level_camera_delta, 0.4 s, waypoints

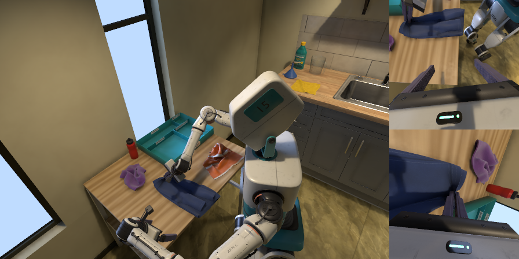R -247 1088 942, -48 77 42, -58 -63 51, 6. L -218 992 549, 29 85 45, 85 -2 -52, 128. Base. Camera 1132, -4 62 79, 100 7 0

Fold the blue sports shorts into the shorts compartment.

R496504503482500480498 L500500500 B500500500
